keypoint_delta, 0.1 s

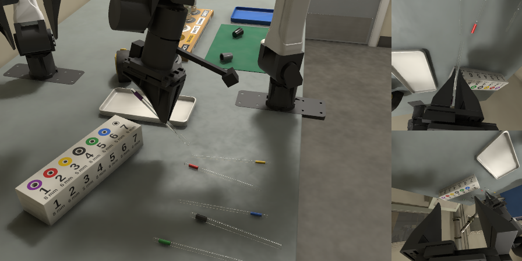R -301 300 672, 31 84 -44, 80 1 60, 75. L -57 417 585, -29 95 -11, -36 -21 -91, 7. Camera 491, 0 61 79, 100 0 0

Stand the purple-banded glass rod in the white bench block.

R500500500500500500500500500 L480498478462484514453481503
